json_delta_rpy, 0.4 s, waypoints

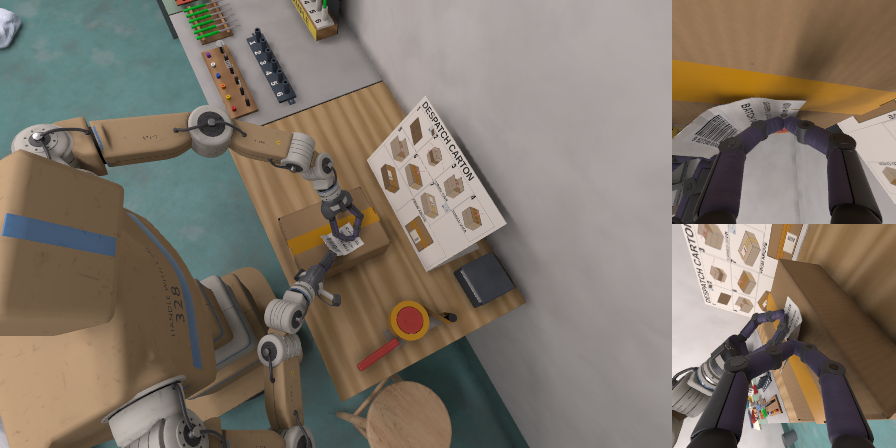R 446 -72 158, 79 39 -48, -42 -21 -88, 0, tips 0 4 140, 0 10 148. L 528 -42 117, 12 -67 -74, 99 17 1, 0, tips 0 8 142, 0 -7 143. Base. Camera 274 -295 1133, 21 28 -94, 86 -51 4

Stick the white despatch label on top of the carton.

{"right": {"position": {"x": 0.0, "y": 0.2, "z": 0.0}, "thumb": {"thumb_x": 0.0, "thumb_y": 18.9, "thumb_z": -13.8}, "index": {"index_x": 0.0, "index_y": -46.9, "index_z": -38.9}}, "left": {"position": {"x": -2.6, "y": -0.3, "z": -4.0}, "rotation": {"roll": 0.2, "pitch": 0.4, "yaw": -0.1}, "grip": 0.18, "thumb": {"thumb_x": 0.0, "thumb_y": 12.9, "thumb_z": 5.7}, "index": {"index_x": 0.0, "index_y": -11.6, "index_z": 4.2}}}
